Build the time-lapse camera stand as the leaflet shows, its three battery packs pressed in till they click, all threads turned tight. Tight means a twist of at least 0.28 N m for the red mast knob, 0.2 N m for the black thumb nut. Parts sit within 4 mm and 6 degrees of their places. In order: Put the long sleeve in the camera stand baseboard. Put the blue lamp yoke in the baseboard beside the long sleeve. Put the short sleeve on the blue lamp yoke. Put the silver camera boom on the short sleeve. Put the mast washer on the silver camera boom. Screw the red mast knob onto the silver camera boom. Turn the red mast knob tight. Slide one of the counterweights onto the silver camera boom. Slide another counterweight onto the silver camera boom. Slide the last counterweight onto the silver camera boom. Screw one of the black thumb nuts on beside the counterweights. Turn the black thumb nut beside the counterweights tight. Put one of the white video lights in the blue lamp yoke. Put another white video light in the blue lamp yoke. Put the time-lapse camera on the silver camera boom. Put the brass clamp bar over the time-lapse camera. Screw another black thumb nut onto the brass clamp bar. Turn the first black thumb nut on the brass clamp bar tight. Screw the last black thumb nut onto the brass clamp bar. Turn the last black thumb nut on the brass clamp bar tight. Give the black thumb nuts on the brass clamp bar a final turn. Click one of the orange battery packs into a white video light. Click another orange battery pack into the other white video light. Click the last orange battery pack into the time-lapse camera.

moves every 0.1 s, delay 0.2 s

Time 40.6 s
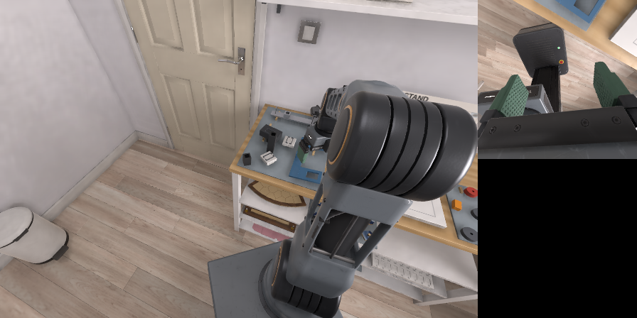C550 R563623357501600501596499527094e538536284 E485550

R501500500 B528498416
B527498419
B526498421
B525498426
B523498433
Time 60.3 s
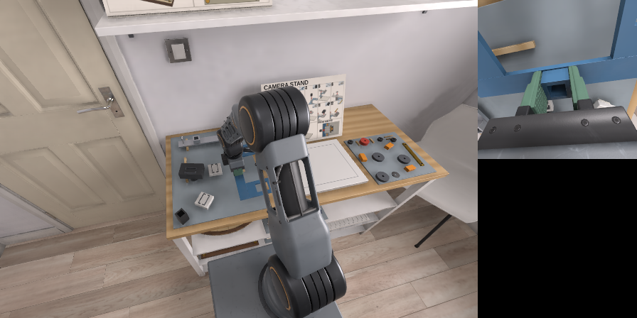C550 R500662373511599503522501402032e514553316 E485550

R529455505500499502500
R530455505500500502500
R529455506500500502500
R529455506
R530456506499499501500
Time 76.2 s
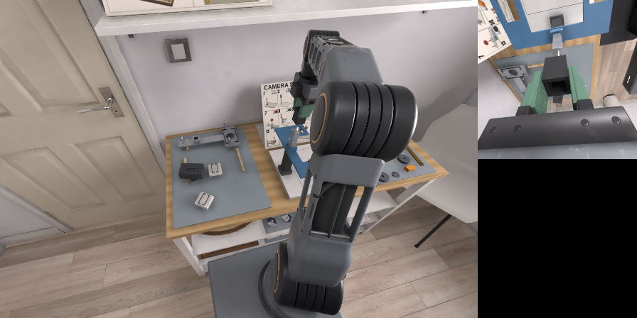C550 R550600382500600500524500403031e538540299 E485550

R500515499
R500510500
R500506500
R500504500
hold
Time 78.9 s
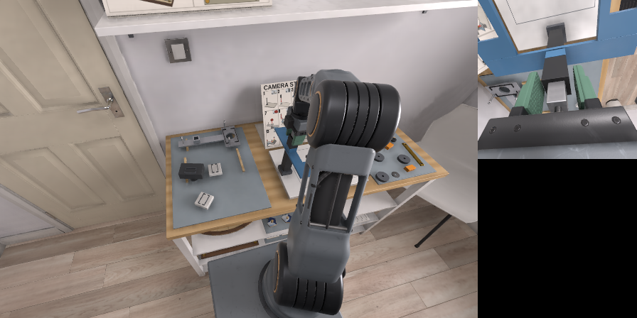C550 R551628382500600500524500403043e539544306 E485550

R500492500
R500482499500499499500
R499472497500497499500
R495466494501493498500
R488465492501489496500
R477474495501485495500
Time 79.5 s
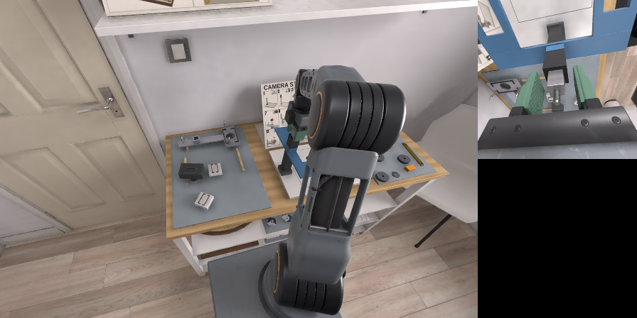C550 R551621381501600500526500403043e538542302 E485550

R466488502502483495500
R459503509503482494500
R457514515503482494500
R457522519503482495500
R457526521504481496500
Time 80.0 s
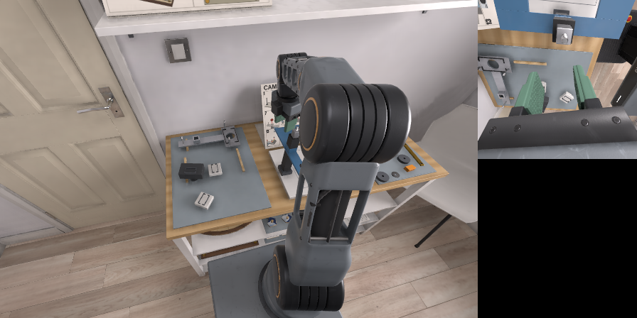C550 R536611381510599506551500414043e532539296 E485550

R457527521505481496500
R457526521505482496500
R457526522505482497500
R457527522506481497500
R457527522507481497500
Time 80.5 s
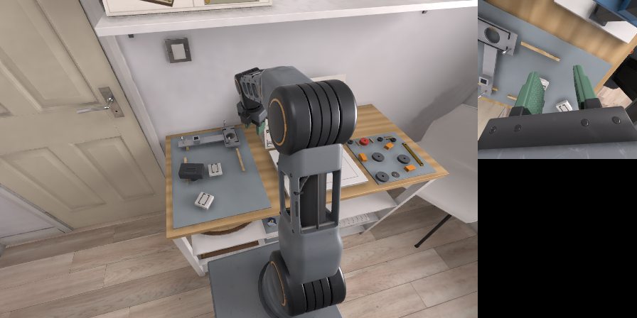C550 R513624392515597517577499437043e524545307 E485550

R457526521506481498500
R456526522506482498500
R456527522507482499500
R456527522507481499500
R456526522507481499500
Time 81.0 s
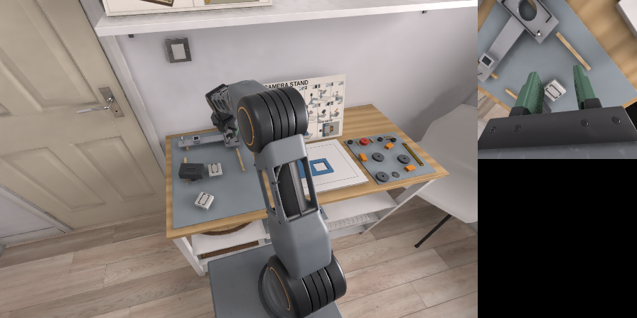C550 R489638403512594532594499467043e512555317 E485550

R456526522507481500500
R456526522507481501500
R457525522507482501500
R458525521506483501500
R465521517505486501500
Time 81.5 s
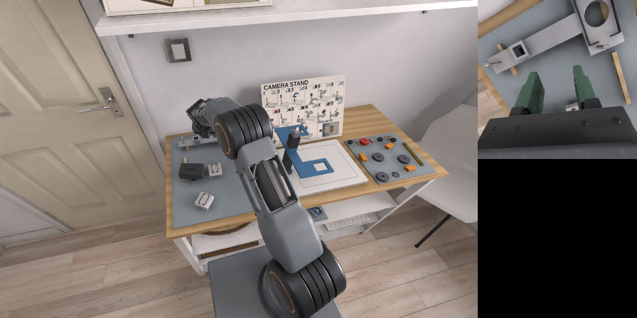C550 R464653415500589546600499502043e501570326 E485550

R476514512504490502500
R487507507503494502500
hold
R500501501
R501500500500500500500
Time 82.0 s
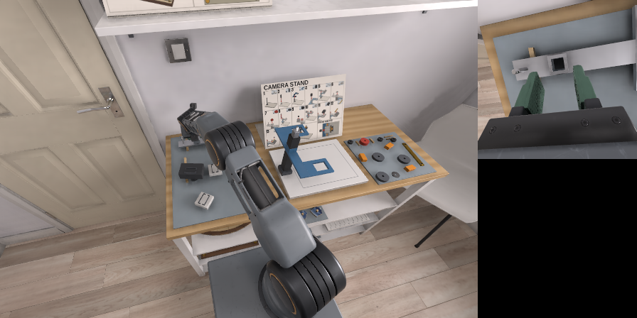C550 R448662422487585551597500524043e495584331 E485550

hold
R500502502500500500505
R500506504
R499512507
R499517510500501500500
R499519510501501500500
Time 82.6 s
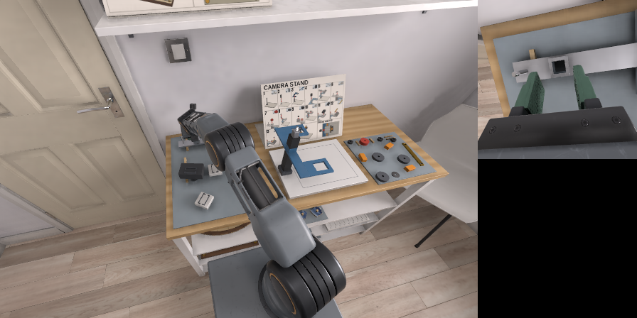C550 R448663423487585551597500525043e495586331 E485550

R499517507
R500513503
R500508501
R500504501
hold
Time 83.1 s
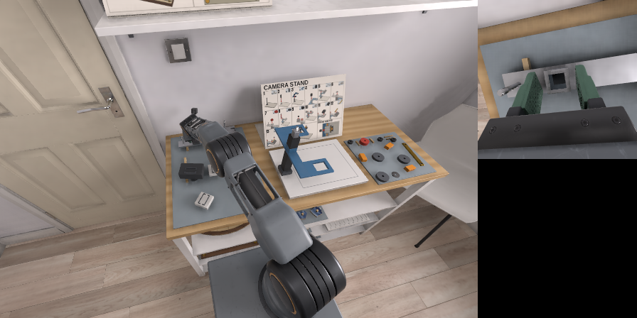C550 R447672427488585552597500524048e494596334 E485550

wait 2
R500499500500500500460
R500500500500500500460
R500500500500500500460
R500500500500500500460
R500500500500500500466
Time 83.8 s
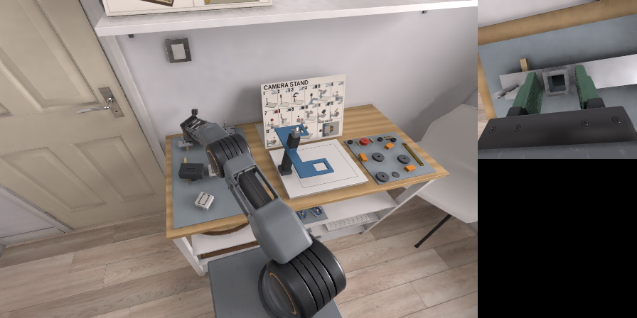C550 R447673427488584552597500524043e493597334 E485550

hold
hold
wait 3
R501494499
R502486498
R506472496
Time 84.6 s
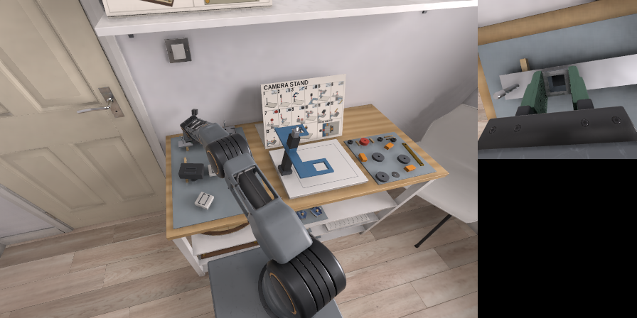C550 R447673427487584552597500524032e493597334 E485550

R511461492
R517454488
R522452484
R524451482
R525450482
